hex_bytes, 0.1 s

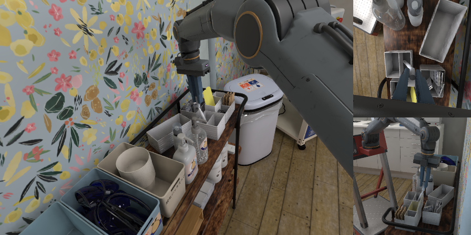R 30 413 707, 6 100 -4, -76 7 64, 16. Camera 1297, -8 57 82, 99 14 0

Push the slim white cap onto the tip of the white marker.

7EE7A380B800800800EC8
